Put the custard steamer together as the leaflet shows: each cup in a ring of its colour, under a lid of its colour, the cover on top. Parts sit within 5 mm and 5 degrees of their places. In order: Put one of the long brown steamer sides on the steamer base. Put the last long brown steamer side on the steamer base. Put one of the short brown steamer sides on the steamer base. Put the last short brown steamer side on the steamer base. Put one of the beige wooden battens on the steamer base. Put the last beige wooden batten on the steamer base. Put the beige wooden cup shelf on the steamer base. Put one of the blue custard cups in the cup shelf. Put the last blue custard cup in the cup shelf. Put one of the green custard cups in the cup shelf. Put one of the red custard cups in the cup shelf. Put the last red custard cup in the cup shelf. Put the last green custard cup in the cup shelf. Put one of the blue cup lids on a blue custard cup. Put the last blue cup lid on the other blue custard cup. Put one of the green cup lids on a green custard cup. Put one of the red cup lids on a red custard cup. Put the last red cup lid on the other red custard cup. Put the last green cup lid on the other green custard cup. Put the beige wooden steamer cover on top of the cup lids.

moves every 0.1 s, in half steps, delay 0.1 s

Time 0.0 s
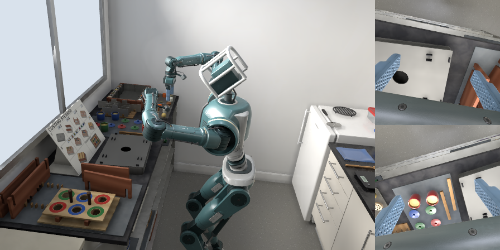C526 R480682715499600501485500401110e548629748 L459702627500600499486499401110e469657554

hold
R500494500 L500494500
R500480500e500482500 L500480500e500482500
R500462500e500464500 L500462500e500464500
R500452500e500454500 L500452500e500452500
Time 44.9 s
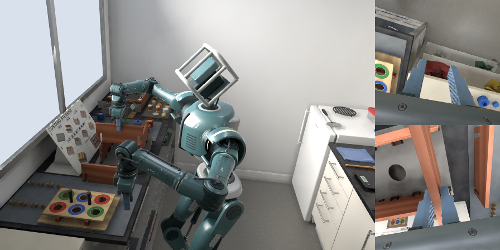C526 R418697624500600499495499400011e453658689 L454692472501600499496500400035e522656448

R501526501
R500536500e504504504
R499546499e504506504
R500556500e504510504
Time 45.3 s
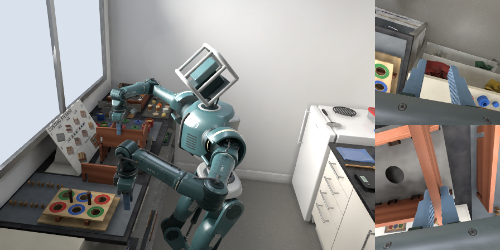C526 R418703625500600500495500400011e454659690 L454692472501600499496500400035e522656448

R500560500e503512503
R500558500
R501558499
R503554500
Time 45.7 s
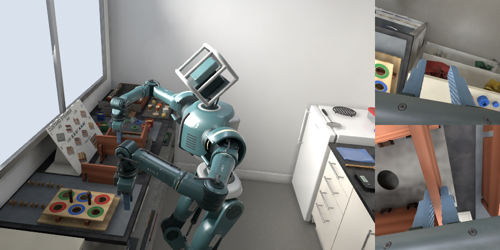C526 R418716625500600500495500400011e454661690 L454692472501600499496500400035e522656448

R501548501
R500536500
R500526500
R500512500
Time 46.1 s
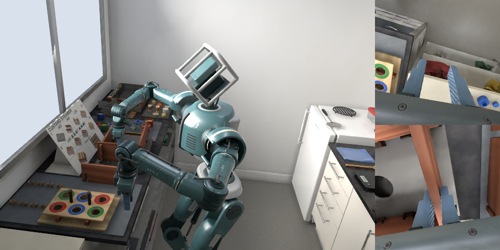C526 R418725625499600500495500400011e454664690 L454692472501600499496500400035e522656448

R500504500
hold
hold
R500500500500500500522
R500496500
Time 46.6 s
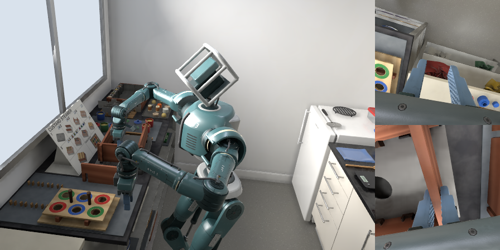C526 R418726625499600500495500400013e454664690 L454692472501600499496500400035e522656448

R500480500
R500458500500500500516
R497440494
R493434484
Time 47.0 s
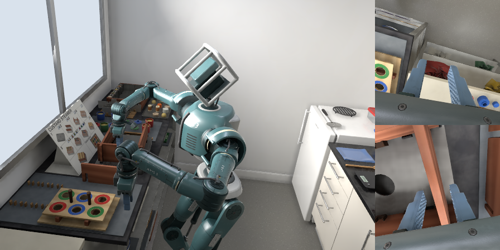C526 R418720625499600500495500400038e454663690 L454692472501600499496500400035e522656448

R482452459500502500500
R473474433500504500500
R468490416500504500500e437488430
R464494409500504500500
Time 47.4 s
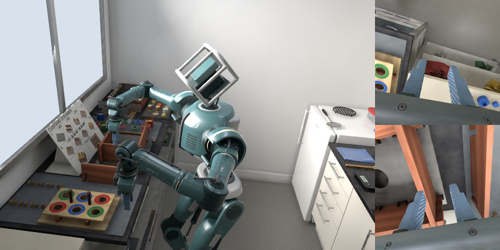C526 R414711614499600500493500400038e448661684 L454692472501600499496499400035e522656448

R462496408500506500500
R464500412500506500500
R471514428
R479528448499502501500
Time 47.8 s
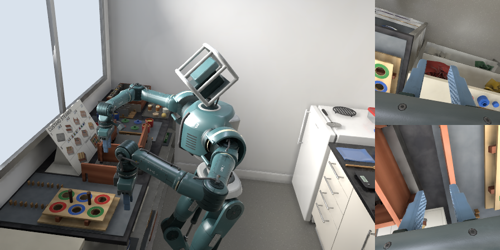C526 R407711596500600500489500401038e436659667 L454692472501600499496499400035e522656448

R490538473
R497540492
R499526499
R500510500
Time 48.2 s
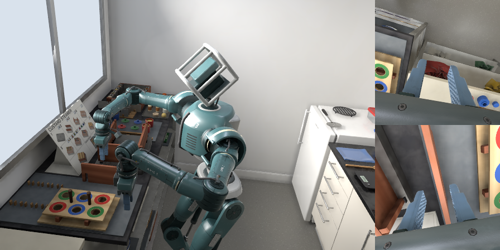C526 R405719591500600500488500401038e433662660 L454692472501600499496499400035e522656448

hold
hold
R516482499
R530468496
R537470494500502503500
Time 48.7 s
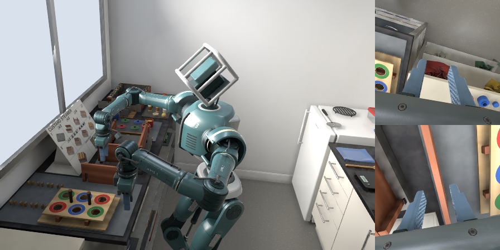C526 R406718590500600499488499401038e433662661 L454692472501600499496500400035e522656448

R533490496
R520516497
R507532499
R503528500
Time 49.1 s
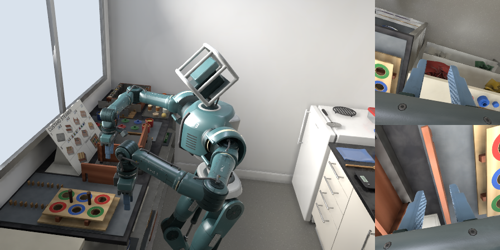C526 R412715589498600499488499401038e433661662 L455692472501600500496500400035e522656448

hold
hold
hold
R483482503499500499500
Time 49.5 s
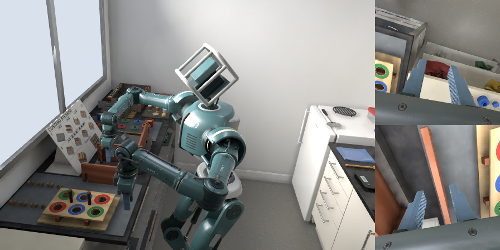C526 R412719590498600499488499401038e433663662 L454692472501600499496500400035e522656448

R467468504e499482493
R462474504e496484490
R467494504501498499500e496494490
R479516504
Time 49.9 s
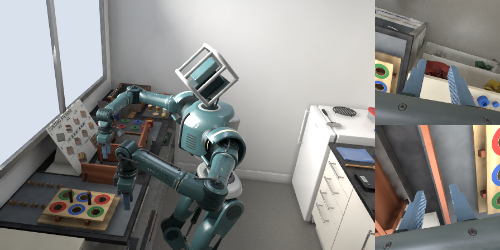C526 R407714590499600499488499401038e433661661 L454692472501600499496500400035e522656448

R492532503
R500526500
hold
hold
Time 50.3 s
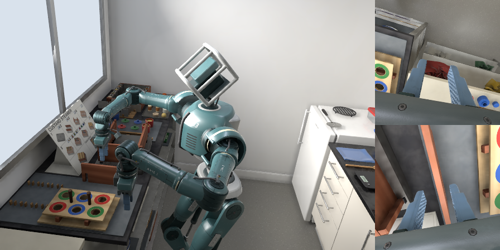C526 R405719591500600499488499401038e433662660 L454692472501600499496500400035e522656448

R500500500
R501498499
R513482499
R525468497
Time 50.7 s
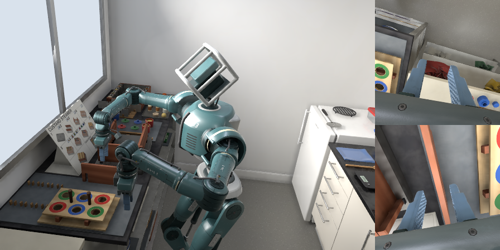C526 R405719590500600499488499401038e433662660 L454692472501600499496500400035e522656448

R530474496
R527492499
R516516499
R506532500
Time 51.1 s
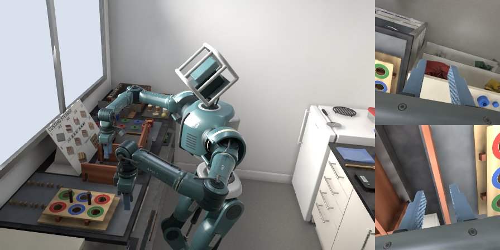C526 R411715590499600499488499401038e433661661 L454692472501600500496500400035e522656448

R501526499
R500510500
R500500500
hold
R501504499
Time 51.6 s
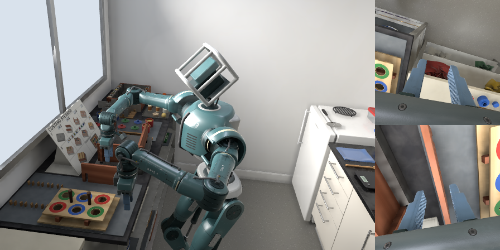C526 R411719590500600499488499401038e433663662 L454692472501600499496500400035e522656448

R507520499
R514540497
R516564499499502501500
R511576500
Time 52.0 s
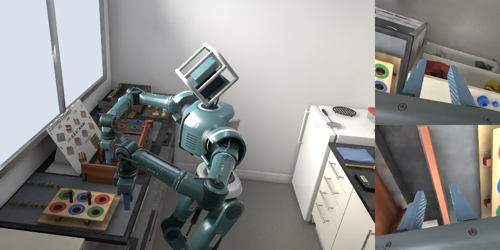C526 R412723590500600499488499401038e433664662 L454692472501600499496500400035e522656448

R506568500500500500500
R501546499
R500524500
R500510500500500500462
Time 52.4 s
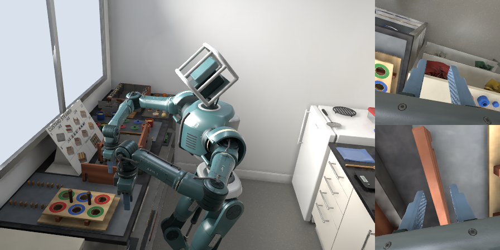C526 R414737589499600499488499401038e434671661 L454692472501600499496500400035e522656448

hold
R500502500
hold
hold
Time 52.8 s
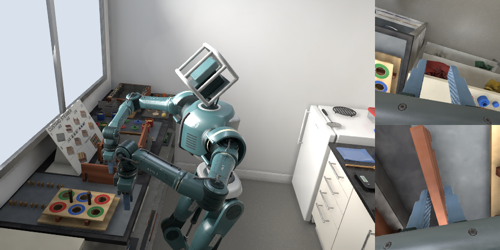C526 R414738589499600499488499401018e434671661 L454692472501600499496500400035e522656448

hold
hold
hold
R500480500e499486501
R500456500e499472504
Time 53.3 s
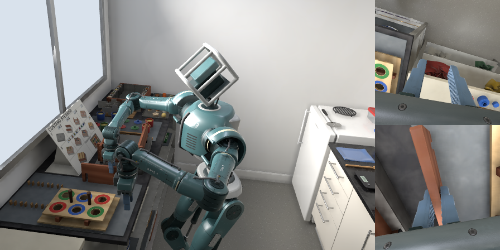C526 R414738589499600499488499401011e434671661 L454692472501600499496500400035e522656448

R499426501499502501500
R500406506500504500500
R500394511500510500500
R500390517500516500500
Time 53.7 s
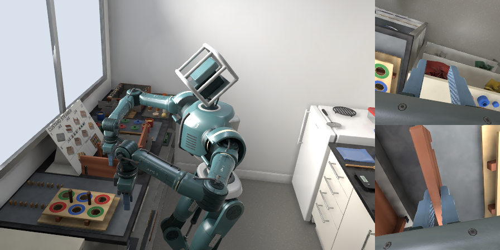C526 R414721590499600499486499401011e434662663 L454692472501600499496500400035e522656448

R498392533500526500500
R500396545500536500500
R498418558500548500500
R500442565501554499500
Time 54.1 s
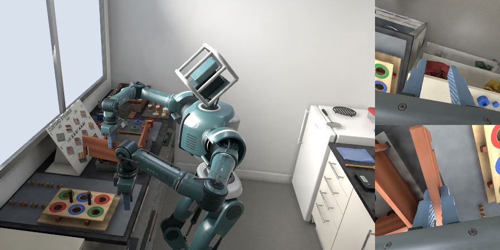C526 R414702596499600498469498405011e437656668 L454692472501600500496500400035e522656448

R500464571501558499500
R498472572500560500500
R498478572501560501500
R501480572503558500500e541496547
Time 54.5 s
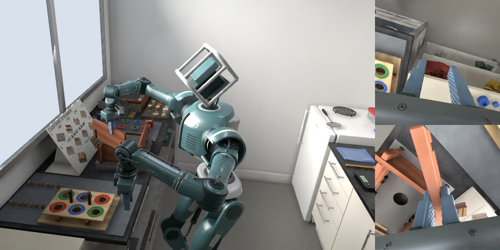C526 R414692611499600499433498426011e443654678 L454692472501600500496500400035e522656448

R501480572501558499500e541494541
R500480571500560500500
R498482572500560500500
R498484572500560500500
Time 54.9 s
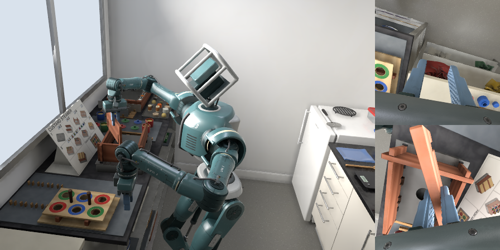C526 R414688626499600499408499460011e452654687 L454692472501600500496500400035e522656448

R498486572500560506500
R497486571501558513500
R497486571501558516500
R495486572501560516500
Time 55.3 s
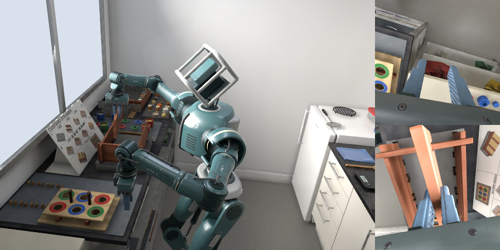C526 R413685643494600500401494508011e464657696 L454692472501600500496500400035e522656448

R495490572500560517500
R495490572500558517500
R497490574497558514500
R497492574496558510500
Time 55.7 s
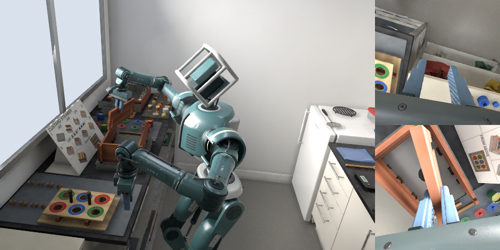C526 R412683656484599504412484544011e471659701 L454692472501600500496500400035e522656448

R498494572496560507500
R498494572496560504500
R500494574494558506500
R501496572494558506500
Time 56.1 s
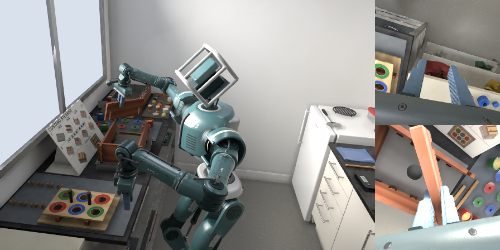C526 R412682671481598508440482578011e478662704 L454692472501600500496500400035e522656448

R501496572494558506500
R500498571493558504500
R498504566492554503500
R501516558490548499500
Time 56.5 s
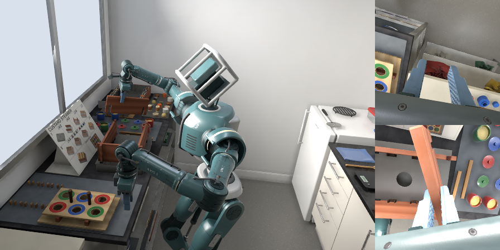C526 R412681687481598510478486596011e483663705 L454692472501600500496500400035e522656448

R504542541490536490500
R504564524487522484500
R506562509485510479500
R506546500485504479500
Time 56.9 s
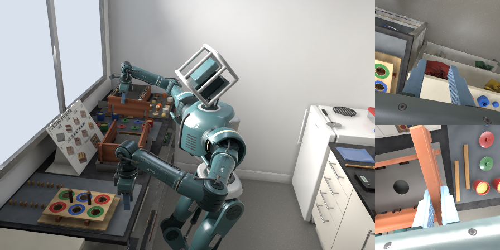C526 R412689696490599507504494600011e486664706 L454692472501600500496500400035e522656448

R504524496492500486500
R501508499497500494500
hold
hold
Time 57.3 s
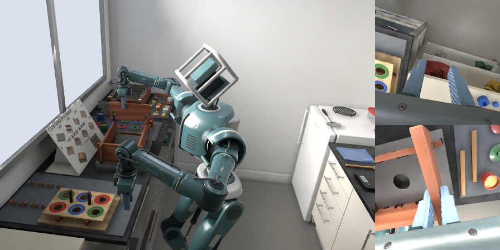C526 R413695696500600499506501600011e484663706 L454692472501600499496500400035e522656448

R501508499
R503518497
R503524500
R501524501e507510501 Le499500499
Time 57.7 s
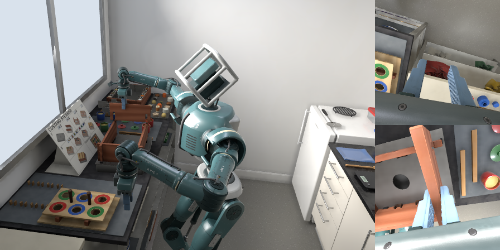C526 R413697696500600500505500600011e484663706 L454692472501600499496500400035e522656448

R500536500
R499546499
R501558499
R500558500
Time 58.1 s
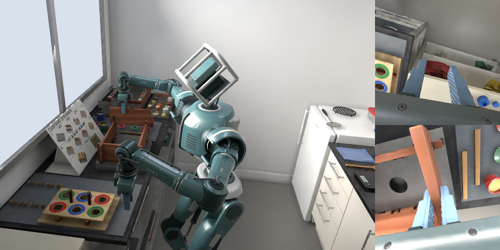C526 R413705696500600500506500600011e486665706 L454692472501600500496500400035e522656448

R501560501
R501558501
R501554499
R500548500
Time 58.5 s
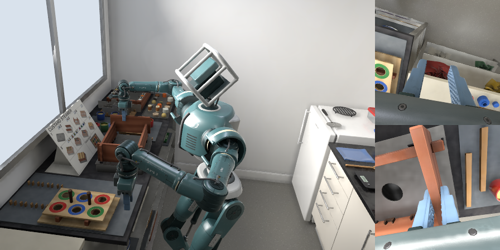C526 R413717696500600500506500600011e487665706 L454692472501600499496500400035e522656448

R500536500
R500524500
R501512499
R500504500
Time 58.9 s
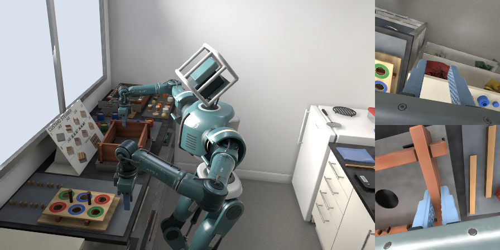C526 R413726696500600500506500600011e487664706 L454692472501600499496500400035e522656448

hold
hold
R500500500499500499522
R500496500
R500478500
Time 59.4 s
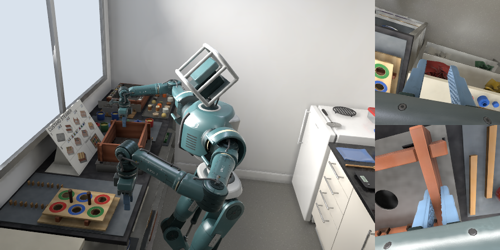C526 R413726696500600499506501600020e487664706 L454692472501600499496500400035e522656448

R500454500
R501432504
R506422511e506504500
R513444527500504500500e513510501
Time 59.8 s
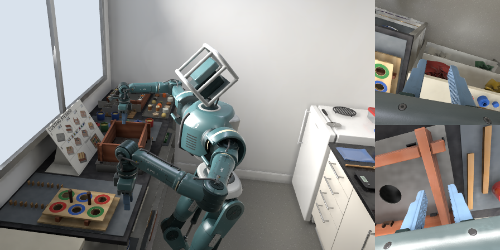C526 R414715696500600499505501600033e488664707 L454692472501600499496500400035e522656448

R520480545500506500500
R527522561500508500503
R529552567500508500500
R528572560501506499500
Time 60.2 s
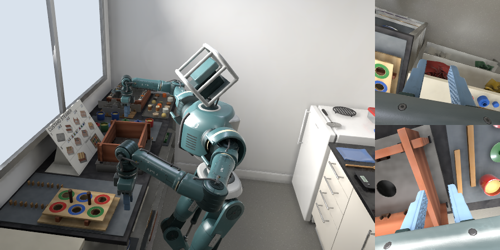C526 R417712704500600499509501600036e491666707 L454692472501600500496500400035e522656448

R522580548503506500500
R517584534e514508500
R513584524500504500500
R507584516
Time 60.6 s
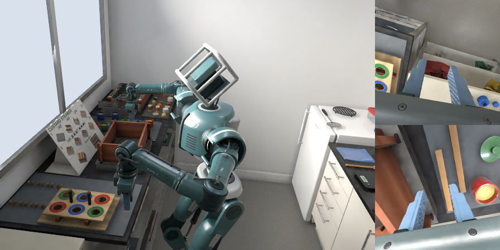C526 R422728715500600500513500599036e496667708 L454692472501600500496500400035e522656448

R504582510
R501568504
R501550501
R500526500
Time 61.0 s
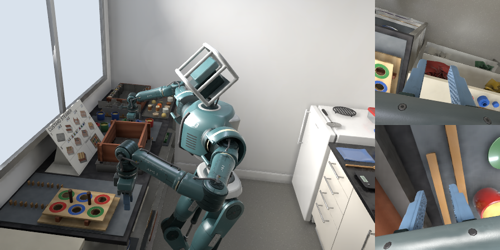C526 R423746717501600500515500599036e492666707 L454692472501600499496500400035e522656448

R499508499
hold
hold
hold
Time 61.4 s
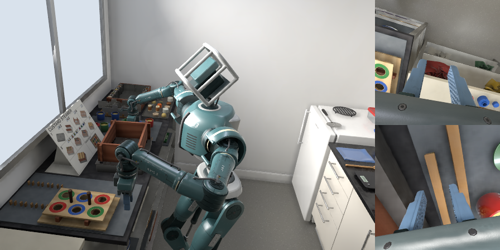C526 R423748717500600500514500599036e492666707 L454692472501600499496500400035e522656448

hold
R486482503
R470468504
R462472504500500503500
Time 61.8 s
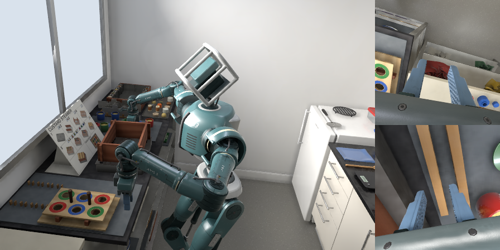C526 R421746718500600500514500599036e490666707 L455692472501600499496500400035e522656448

R466490503
R480516503
R493532501e479504496
R500526503e492506497
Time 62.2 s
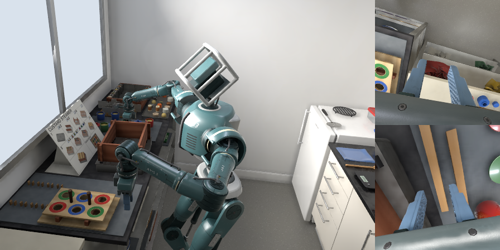C526 R415745718499600499514501599036e486665706 L454692472501600499496500400035e522656448

R500510500
hold
hold
R484492501500500500488
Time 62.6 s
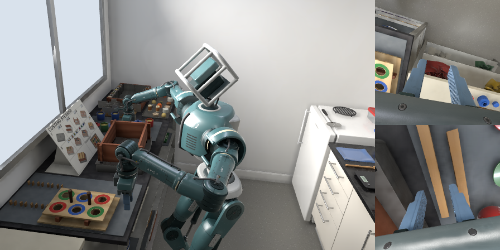C526 R415748718499600500514501599036e485666706 L454692472501600499496500400035e522656448

R466480506
R448470507501500499500
R441470508
R448488507
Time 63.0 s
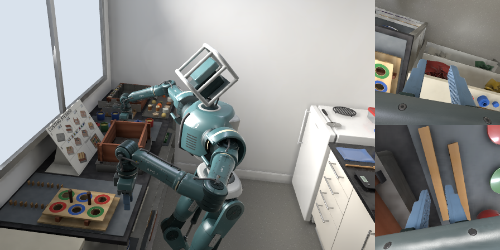C526 R408744719500600500514500599024e475664703 L454692472501600499496500400035e522656448

R463512506
R482530504
R494534503
R501522501
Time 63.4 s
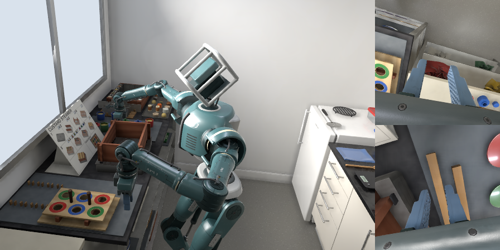C526 R401746720500600500514500599024e468664699 L454692472501600499496500400035e522656448

hold
hold
hold
R500520500
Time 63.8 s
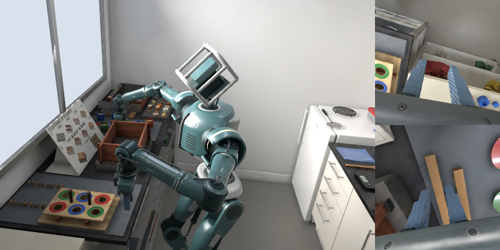C526 R401748720500600500514500599024e467664699 L454692472501600499496500400035e522656448

R500538500
R500544500
R499536499
R500522500
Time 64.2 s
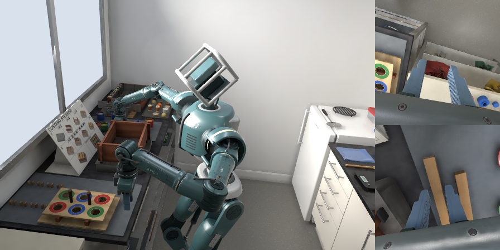C526 R401754720500600500514500599024e465666697 L454692472501600499496500400035e522656448

R500510500499500499475
R500504500
hold
hold
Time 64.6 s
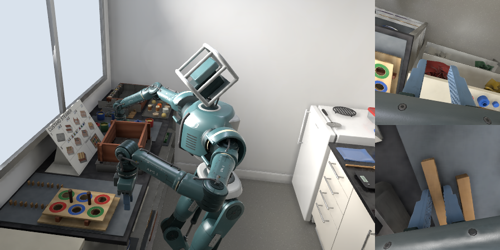C526 R401757720500600499514500599015e462667696 L454692472501600499496500400035e522656448

hold
R500502500
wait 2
R500478500
R500452500
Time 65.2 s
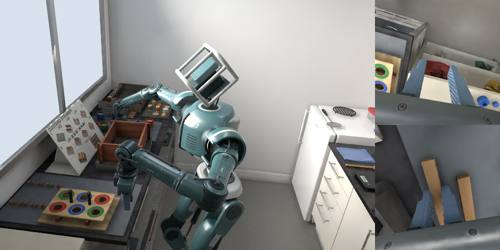C526 R401757720500600500514500599015e462667696 L455692472501600500496500400035e522656448

R501420499
R501402496500502500500
R500392494
R501392493
